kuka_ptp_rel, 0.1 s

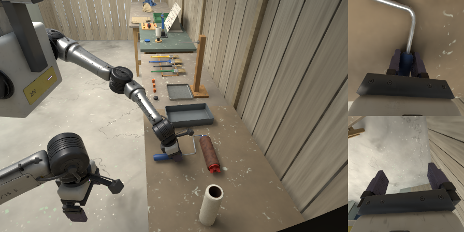R joints 60 77 -54 114 87 -99 35, 426 -436 236, 0 0 -100, 0 -100 0, 94. L joints 71 -11 -97 37 59 -60 69, 670 -88 22, 40 2 -92, 15 -99 5, 28. Torso joints 381. Base. Camera 651 -710 753, -1 78 -62, 100 5 4

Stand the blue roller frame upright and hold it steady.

R: PTP_REL {A1 1.59, A2 -3.29, A3 0.10, A4 -0.54, A5 -0.28, A6 -2.27, A7 2.59}
R: GRIP(55.0)
L: PTP_REL {A1 0.46, A2 3.77, A3 0.22, A4 5.77, A5 0.99, A6 4.16, A7 2.69}
L: GRIP(0.8)
